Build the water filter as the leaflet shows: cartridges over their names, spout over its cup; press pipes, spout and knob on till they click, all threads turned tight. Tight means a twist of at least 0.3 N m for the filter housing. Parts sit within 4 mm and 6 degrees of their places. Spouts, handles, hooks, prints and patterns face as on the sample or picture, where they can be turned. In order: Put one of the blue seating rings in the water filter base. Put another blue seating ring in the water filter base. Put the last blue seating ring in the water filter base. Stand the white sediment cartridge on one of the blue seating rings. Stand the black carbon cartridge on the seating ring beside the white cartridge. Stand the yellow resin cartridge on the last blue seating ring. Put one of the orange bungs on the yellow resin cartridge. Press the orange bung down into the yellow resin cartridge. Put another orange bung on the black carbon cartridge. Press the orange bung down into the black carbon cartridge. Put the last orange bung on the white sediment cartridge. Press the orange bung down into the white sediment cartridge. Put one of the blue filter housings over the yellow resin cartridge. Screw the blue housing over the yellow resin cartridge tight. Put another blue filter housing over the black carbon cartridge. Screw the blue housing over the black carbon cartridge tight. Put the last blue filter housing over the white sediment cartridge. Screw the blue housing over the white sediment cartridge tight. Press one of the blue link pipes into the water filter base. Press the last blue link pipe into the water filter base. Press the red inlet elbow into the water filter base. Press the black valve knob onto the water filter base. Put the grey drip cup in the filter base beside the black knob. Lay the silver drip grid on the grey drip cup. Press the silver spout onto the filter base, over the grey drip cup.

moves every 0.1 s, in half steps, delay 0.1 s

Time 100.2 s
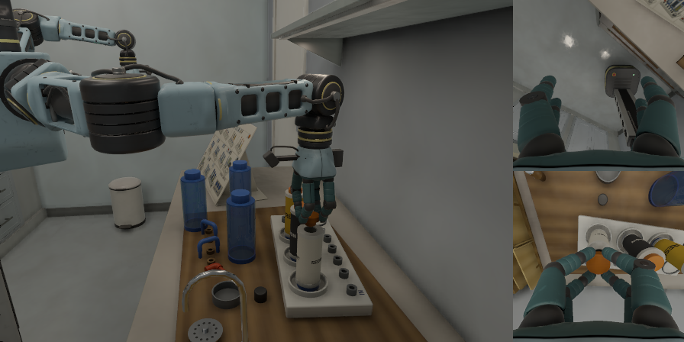C518 R529565390500600500482500598007t519489630i519512630m481511630r481489630e462511353 L386532564500600500567500426112t519566631i519434631m481434631r481566631e314469538

R497506500
R499514501501498499500
R499522501
R499522501
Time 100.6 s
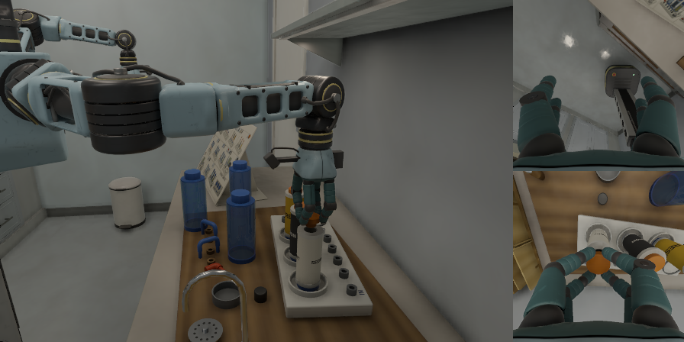C518 R529566390500600500482500598007t519489630i519512630m481511630r481489630e462511353 L386532564500600500567500426112t519566631i519434631m481434631r481566631e314469538

R497516500
hold
hold
R499504499
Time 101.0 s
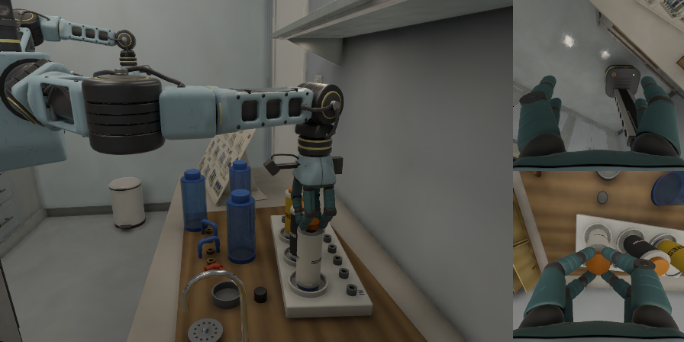C518 R529568390501600500481500598007t519489630i519512630m481511630r481489630e462511353 L386532564500600500567500426112t519566631i519434631m481434631r481566631e314469538

hold
hold
R499500499
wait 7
Rt499508497i501485494m501485494r501514494
Rt500502499i500496498m500496498r500504498
R497504500t500499500i500501500m500501500r500499500
Rt500497500i500503500m500503500r500497500
